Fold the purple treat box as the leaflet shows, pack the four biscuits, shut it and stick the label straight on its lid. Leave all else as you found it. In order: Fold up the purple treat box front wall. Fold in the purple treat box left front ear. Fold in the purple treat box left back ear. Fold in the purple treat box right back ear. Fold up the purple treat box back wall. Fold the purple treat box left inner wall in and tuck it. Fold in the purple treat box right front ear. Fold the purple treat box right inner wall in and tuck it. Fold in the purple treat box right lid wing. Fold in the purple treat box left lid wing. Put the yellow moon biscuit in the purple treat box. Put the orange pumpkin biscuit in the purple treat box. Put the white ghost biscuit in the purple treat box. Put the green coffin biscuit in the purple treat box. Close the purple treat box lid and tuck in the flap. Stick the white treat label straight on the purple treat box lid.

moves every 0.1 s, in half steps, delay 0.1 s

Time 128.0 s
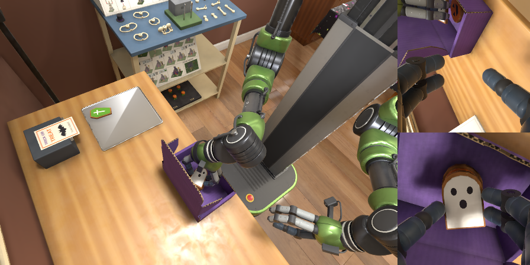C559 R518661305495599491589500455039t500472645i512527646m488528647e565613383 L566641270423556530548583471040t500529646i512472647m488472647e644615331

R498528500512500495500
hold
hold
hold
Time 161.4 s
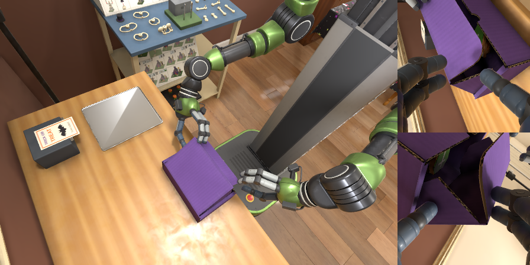C559 R512648328520524405566425495056t500463646i512536647m488536647e587597415 L549643295418549530544587478032t500525645i512475646m488475646e656594333

L480488562523422460500t500503501
L468486562508414469500
L458484557496410476500m500499500
L452484554488412479500
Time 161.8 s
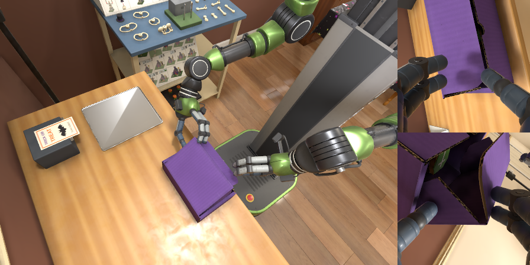C559 R512648328520524405566425495056t500463646i512536647m488536647e587597415 L546641304424565501564575514035t500527645i512475646m488475646e660594326

L445488544487424483500
L438498531491446483500
L439510514497468484500
L448518504501484488500
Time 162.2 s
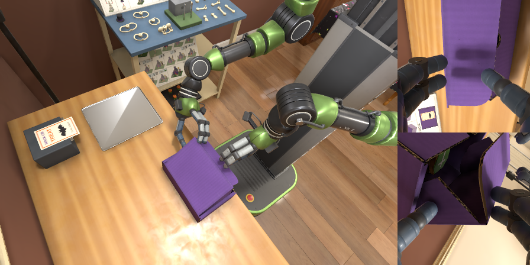C559 R512648328520524405566425495056t500463646i512536647m488536647e587597415 L537640310438571467562570535035t500527646i512475646m488474646e649597317

L466522498503494492500
L482520497
Ri500501500 L494516498
Ri500501500
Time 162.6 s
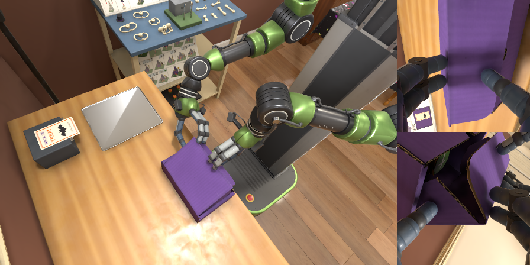C559 R512648328520524405566425495055t500463646i512535647m488535646e587597415 L531644310443574465564567539036t500527646i512475646m488474646e638598317

Rm500498500
hold
Rm500499500
hold
Rm500499500
Rm500500499 L500502500498500504500
Rm500501500 L498504498495500510500i500500501
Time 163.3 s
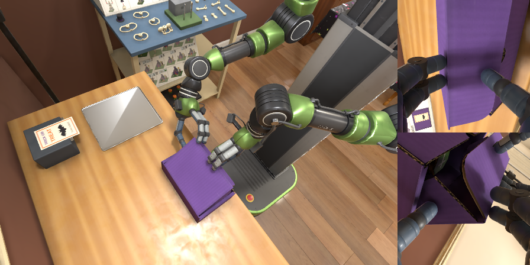C559 R512648328520524405566425495055t500463646i512536647m488534646e587597415 L531645310443575465564567539036t500527646i512474646m488474646e637598317

Rt500501499 L498510498489498519500
L500514500484498525500
Rm500501501 L500518500480498531500i500501500
Rm500501500 L502518502478500534500
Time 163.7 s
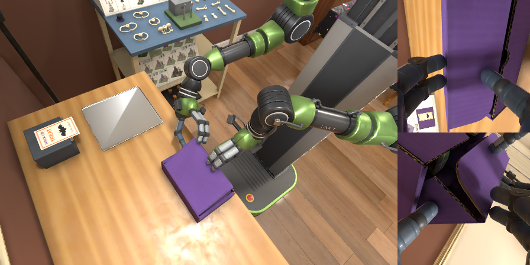C559 R512648328520524405566425495055t500463645i512536647m488535646e587597415 L530646310437568461558574536036t500527645i512473647m488474646e641598317

Rt500500501 L502520502482500531500
L506520504486502525500
R500492502t500500501 L508518505495502508500i500502499
R496484506 L508512505504502494500
